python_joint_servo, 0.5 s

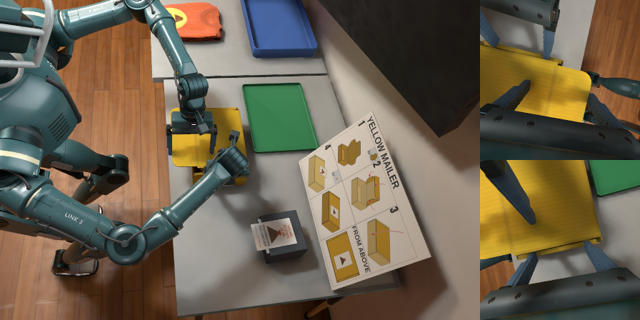R joints 82 34 -73 76 -83 86 -50, 552 -137 91, 0 37 -93, 100 1 0, 90. L joints 108 10 -106 83 -61 64 -22, 461 -68 116, -3 -32 -95, -100 -3 4, 110. Torso joints 249. Base. Camera 427 -673 1060, 16 51 -85, 99 -11 12
right.servo_j([1.430, 0.598, -1.276, 1.319, -1.444, 1.509, -0.878])
right.gripper.move(0.090)
left.servo_j([1.885, 0.183, -1.844, 1.451, -1.067, 1.124, -0.391])
left.gripper.move(0.110)
torso.move(0.249)
base.move(0.000, 0.000, 0.000)

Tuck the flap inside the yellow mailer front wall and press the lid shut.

right.servo_j([1.404, 0.596, -1.300, 1.327, -1.481, 1.479, -0.881])
left.servo_j([1.962, 0.187, -1.961, 1.632, -1.354, 0.894, -0.181])
torso.move(0.248)
